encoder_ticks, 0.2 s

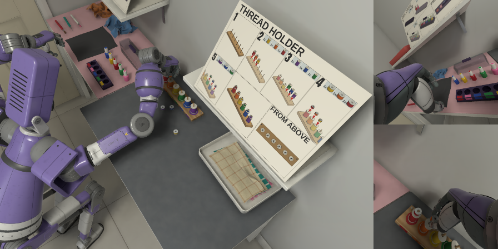R joints 137 30 -62 65 -128 89 -139, 755 -215 98, 3 -1 -100, 97 -23 4, 12, tips 15 33 125, 21 60 125, 4 60 125, -13 55 122. L joints 155 67 -63 128 73 -97 59, 519 245 202, 34 3 -94, -94 -8 -34, 40, tips 15 -19 124, 21 -74 126, 4 -74 125, -13 -74 122. Torso joints 130. Base. Camera -9 -814 1081, 47 31 -83, 55 -84 0
3609,2385,1341,2792,594,3063,462,12,15,33,125,21,60,125,4,60,125,-13,55,122,3810,2814,1335,3501,2883,949,2724,40,15,-19,124,21,-74,126,4,-74,125,-13,-74,122,130,0,0,2048

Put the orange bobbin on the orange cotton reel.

3606,2386,1340,2795,593,3061,464,0,16,45,121,21,53,123,4,57,124,-13,55,122,3810,2814,1335,3501,2883,949,2724,40,15,-20,124,21,-73,125,4,-74,125,-13,-74,122,130,0,0,2048
